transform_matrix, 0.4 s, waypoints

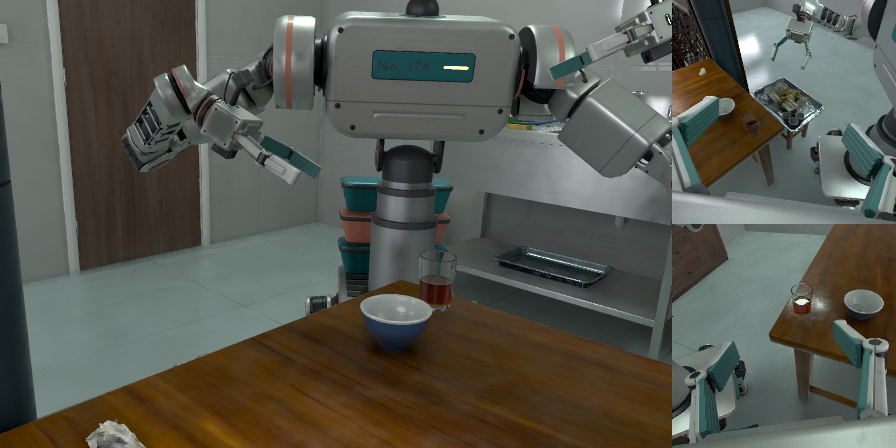R 420 -233 936, 26 85 -47, 96 -25 8, 116. L 401 203 1127, 7 -90 -43, -98 1 -19, 144. Camera 1373 -194 1093, -97 2 -25, 1 100 3
right matrix: 0.048 0.965 0.259 0.420 0.472 -0.251 0.845 -0.233 0.880 0.081 -0.468 0.936; gripper: 0.116
left matrix: -0.171 -0.983 0.071 0.401 -0.438 0.011 -0.899 0.203 0.882 -0.185 -0.432 1.127; gripper: 0.144

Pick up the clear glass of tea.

right matrix: 0.216 0.932 0.292 0.490 0.535 -0.363 0.763 -0.118 0.817 -0.008 -0.577 0.888; gripper: 0.109
left matrix: -0.172 -0.983 0.070 0.401 -0.436 0.012 -0.900 0.203 0.883 -0.185 -0.431 1.127
